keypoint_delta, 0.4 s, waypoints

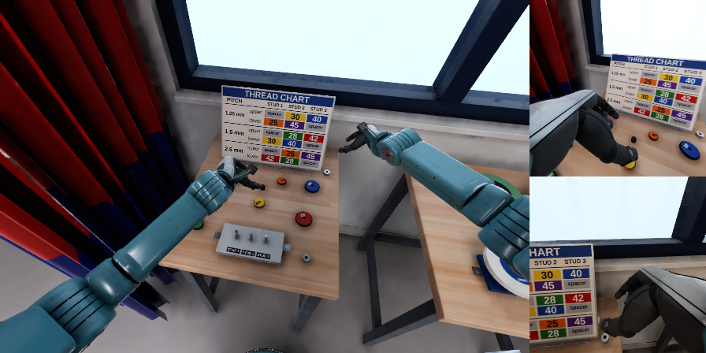R 257 535 583, -54 76 36, 57 1 82, 28, tips 15 17 124, 15 76 126, 6 43 74. L -43 535 451, 56 76 33, 51 -1 -86, 41, tips 15 -8 124, 15 -85 125, 6 -44 74. Base. Head -4 50. Camera 1457, 0 77 64, 100 0 0

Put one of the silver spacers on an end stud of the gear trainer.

R501602500t500500500i500500500m500500500 L500601500502500496498500504t500499500i500500500m500500500 B500500500
